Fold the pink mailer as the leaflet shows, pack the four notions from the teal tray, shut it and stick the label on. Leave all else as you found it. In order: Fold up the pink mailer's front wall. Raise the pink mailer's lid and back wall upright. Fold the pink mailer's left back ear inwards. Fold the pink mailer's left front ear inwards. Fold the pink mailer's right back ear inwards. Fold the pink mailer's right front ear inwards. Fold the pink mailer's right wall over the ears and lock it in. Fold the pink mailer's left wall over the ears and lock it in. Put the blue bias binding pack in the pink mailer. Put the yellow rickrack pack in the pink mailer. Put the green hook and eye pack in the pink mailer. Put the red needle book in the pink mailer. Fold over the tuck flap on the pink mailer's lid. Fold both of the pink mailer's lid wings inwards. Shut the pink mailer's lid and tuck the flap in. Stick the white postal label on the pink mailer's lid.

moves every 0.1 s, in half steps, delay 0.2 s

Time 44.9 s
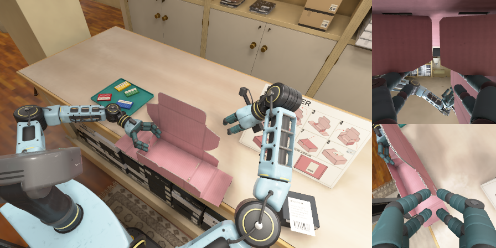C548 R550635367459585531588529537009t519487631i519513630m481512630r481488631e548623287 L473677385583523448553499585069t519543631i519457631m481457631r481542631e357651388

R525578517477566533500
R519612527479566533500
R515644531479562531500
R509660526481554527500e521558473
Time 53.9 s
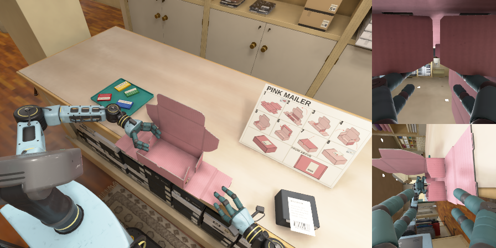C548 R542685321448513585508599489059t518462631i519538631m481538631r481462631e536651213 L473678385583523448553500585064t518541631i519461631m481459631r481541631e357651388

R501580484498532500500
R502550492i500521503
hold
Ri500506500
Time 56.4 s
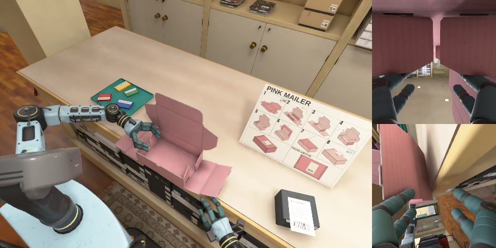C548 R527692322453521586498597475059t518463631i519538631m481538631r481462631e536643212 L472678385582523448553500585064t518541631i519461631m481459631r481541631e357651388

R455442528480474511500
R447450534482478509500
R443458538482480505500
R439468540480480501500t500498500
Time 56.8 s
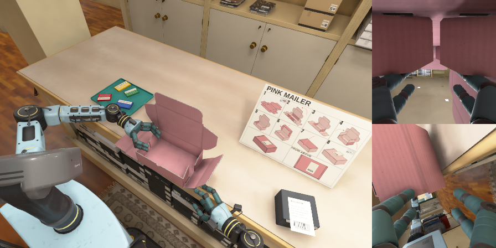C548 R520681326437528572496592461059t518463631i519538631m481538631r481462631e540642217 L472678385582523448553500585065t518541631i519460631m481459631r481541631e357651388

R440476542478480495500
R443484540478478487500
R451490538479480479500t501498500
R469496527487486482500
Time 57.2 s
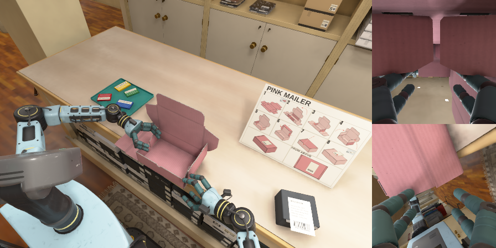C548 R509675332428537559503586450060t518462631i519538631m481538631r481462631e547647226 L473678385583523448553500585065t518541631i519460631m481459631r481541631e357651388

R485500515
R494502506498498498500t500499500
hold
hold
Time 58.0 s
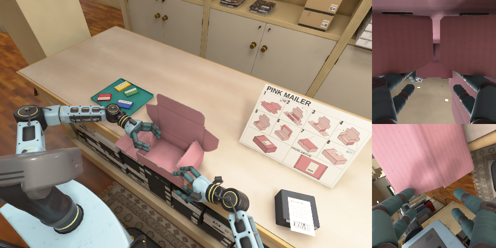C548 R507675334428545553512583445062t519461631i519538631m481538631r481462631e548648227 L473678385583522448553500585065t518541631i519460631m481459631r481541631e357651388

R586536449518508505500
R586544453510496490500t500501501
R580540459507490480500t500501500
R569532468507492476500
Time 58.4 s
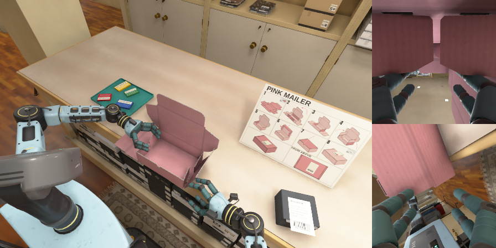C548 R521679325430533563502589455061t518461631i519538631m481538631r481462631e542642219 L473678385583522448553500585064t518541631i519460631m481459631r481541631e357651388

R565520484511496476500e498506496
R564514500513502474500
R567510518515504475500
R571508535515506475500
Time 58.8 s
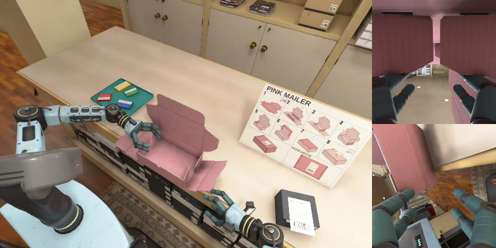C548 R534684320432539562516591461060t518462631i519538631m481538631r481462631e542643219 L473678385583522448553500585064t518541631i519460631m481459631r481541631e357651388

R572506553515506475500
R574504569515508475500
R571502587515508475500
R567502594515508477500
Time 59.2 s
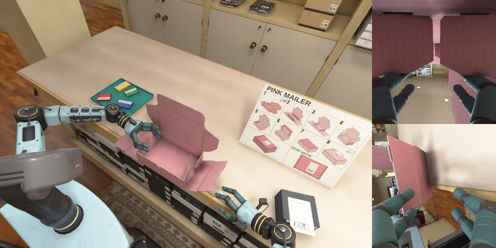C548 R547685326440543568529590469060t518462631i519538631m481538631r481462631e546647224 L473678385583523448553500585064t518541631i519460631m481459631r481541631e357651388

R545502572511506484500
hold
hold
hold
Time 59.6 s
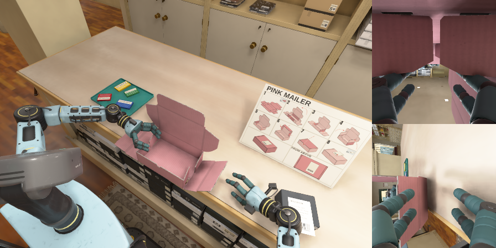C548 R558686340448544573539589474060t518462631i519538631m481538631r481462631e551652233 L473678385583523448553500585065t518541631i519460631m481459631r481541631e357651388

R498502502
R496502506
R477502517500498502500
R459500531502496506500
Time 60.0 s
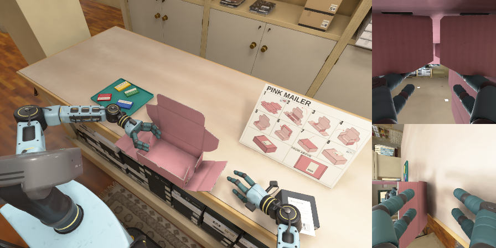C548 R558685340449544574539588474060t518462631i519538631m481538631r481462631e551652233 L473678385583523448553500585065t518541631i519460631m481459631r481541631e357651388

R449496536504494508500
R449488536504494510500
R451474532506496510500
R453462532506498510500
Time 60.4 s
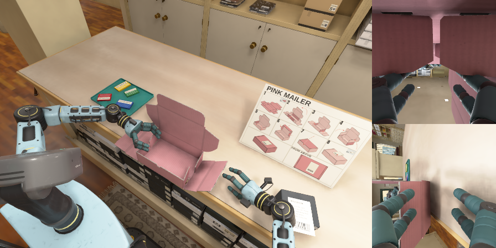C548 R552685345445541573537590476060t518462631i519538631m481538631r481462631e552654236 L473678385583523448553500585065t518541631i519460631m481459631r481541631e357651388

R451460532506498508500
R449464534504498506500
R447472536502500504500
R445476536502500504500e507496518
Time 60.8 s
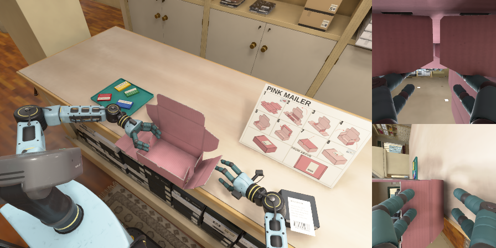C548 R543678350442536573532593480060t518462631i519538631m481538631r481462631e553654238 L473678385583523448553500585065t518541631i519460631m481459631r481541631e357651388

R443480538502500504500r500499500
R445486536502500504500
R461492527
R480498513
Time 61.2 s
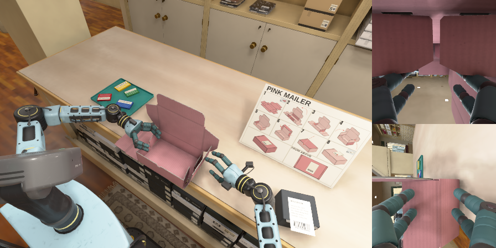C548 R534674357441534573530594481060t518462631i519538631m481538631r481463631e554655242 L473678385583523448553500585065t518541631i519460631m481459631r481541631e357651388

hold
Rr500498500
hold
R496502504
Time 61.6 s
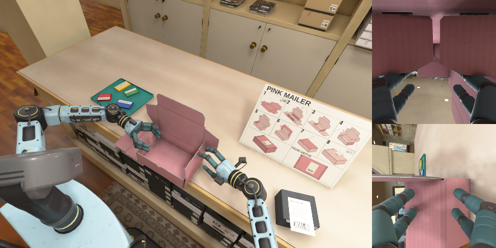C548 R530673359441533573529594481060t518462631i519538631m481538631r481462631e554655243 L473678385583523448553500585065t518541631i519460631m481459631r481541631e357651388

R479500515498500496500
R461500527496502492500
R459500525493508482500
R467500517491514472500
R480500509491520466500
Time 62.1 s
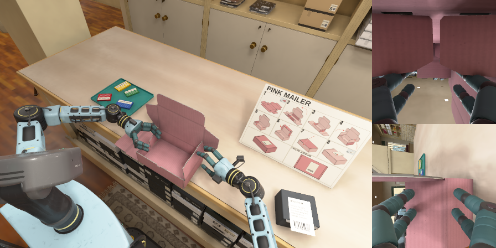C548 R526673362442536573531593480060t518462631i519538631m481538631r481462631e555655246 L473678385583523448553500585065t518541631i519460631m481459631r481541631e357651388

R484500505491522462500
R486500505491522462500
R484500505491520460500
R484504505491520460500
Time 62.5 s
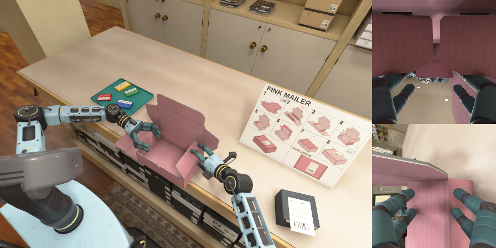C548 R523673363460550577547583470060t518462631i519538631m481538631r481462631e555651246 L473678385583523448553500585065t518541631i519460631m481459631r481541631e357651388

R484508507494518458500
R484510507494518458500
R484512507492516456500
R484514509490514456500
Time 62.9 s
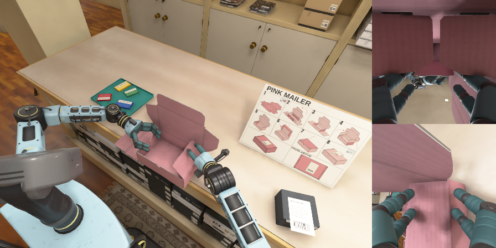C548 R521673364482560578562568461060t518462631i519538631m481538631r481461631e556649251 L473678385583523448553500585065t518541631i519460631m481459631r481541631e357651388

R484516509490510458500t500505500i500495500m500495500r500505500
R488520508491508468500e502490554
R492524504493504476500t500505500i500495500m500499500e501488536
R494524504493502480500t500505500i500495500r500505500e499492534 L498514502
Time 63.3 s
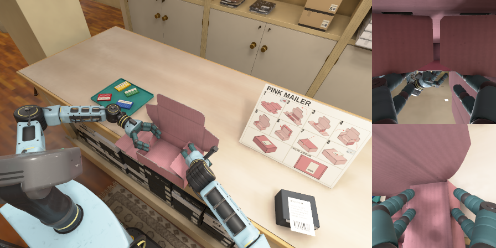C548 R519675365504566575574549453056t518464631i519537631m481537631r481461631e557648261 L473678385583522448553500585064t518541631i519460631m481459631r481541631e357651388

R496522504491502480500t500505500i500495500r500505500 L498512502
R496520502491502478500t500505500i500495500
R496520502489502476500t500505500i500495500r500501500 L498510502
R496524502487502472500t500505500i500495500r500499500 L498508500
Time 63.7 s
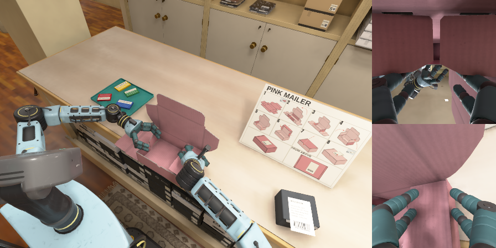C548 R518678365514567572578537450044t518470631i519531631m481537631r481462631e557647267 L473678385583522448553500585065t518541631i519460631m481459631r481541631e357651388

R496526502483502467500t500505500i500495500r500499500 L498506500
R498526502481502465500t500505500i500495500 L500502500
R498526500481502465500t500505500i500494500 L500502500
R498524498481500469500t500505500i500499500
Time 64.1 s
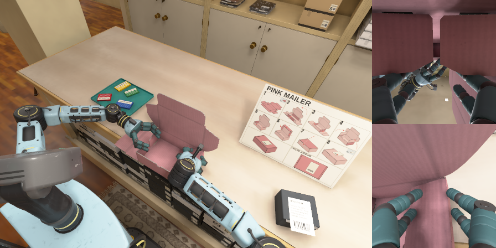C548 R517681365527569567583519447033t518476631i519526631m481537631r481462631e556646276 L473677385583522448553500585066t518542631i519460631m481459631r481541631e357651388

R498524498483500473500t500505500 L498502498
R500524498485500477500t500505500
R502520498487500482500t500505500i500498499
R500514498490500488500t500505500i500498499 L500504498
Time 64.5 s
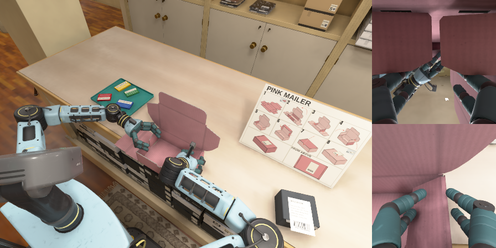C548 R518684365540569560584498446029t518482631i519528632m481537631r481462631e554644284 L473677385583522448553500585067t518543631i519459631m481459631r481541631e357651388

Rt500505500i500499499
Rt500505500i500499500 L500504498
Rt500505500i500499500
Rt500505500i500499500
